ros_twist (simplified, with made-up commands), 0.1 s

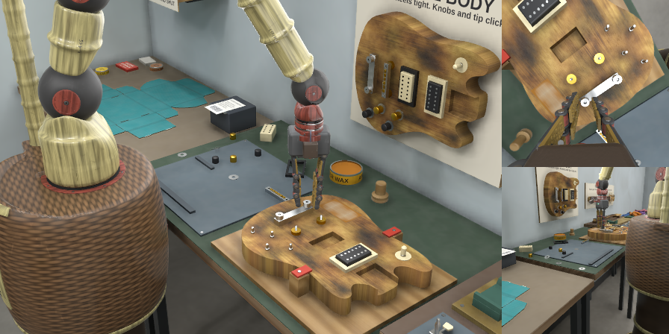R 506 -171 919, 0 0 -100, -91 42 0, 27. Base. Camera -166 -1270 1695, 38 79 -47, 90 -44 -2

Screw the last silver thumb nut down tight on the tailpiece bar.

twist: {linear: {x: 0.000, y: 0.000, z: 0.000}, angular: {x: -0.02, y: 0.00, z: 2.05}}
gripper: {position: 0.027}
cmd_vel: {linear: {x: 0.000, y: 0.000}, angular: {z: 0.00}}
